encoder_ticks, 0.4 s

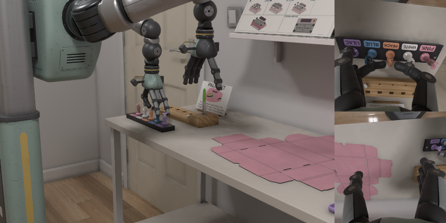R joints 117 46 -107 119 -84 18 70, 463 -225 208, 0 0 -100, -1 100 0, 126, tips 0 -75 145, 23 74 147, 0 74 147, -23 74 147. L joints 100 24 -113 111 -70 3 85, 451 91 58, -2 1 -100, 1 100 0, 16, tips 0 18 129, 23 -85 142, 0 -16 131, -23 -85 142. Torso joints 690. Base. Camera -445 -1340 448, 55 80 -23, 83 -56 -1
3384,2576,828,3400,1097,2248,2848,126,0,-75,145,23,74,147,0,74,147,-23,74,147,3185,2318,763,3312,1257,2081,3018,16,0,18,129,23,-85,142,0,-16,131,-23,-85,142,690,0,0,2048

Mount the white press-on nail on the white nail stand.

3384,2576,828,3400,1097,2248,2848,126,0,-75,145,23,74,147,0,74,147,-23,74,147,3195,2320,772,3317,1248,2093,3022,23,0,21,129,23,-102,129,0,-20,130,-23,-102,130,690,0,0,2048
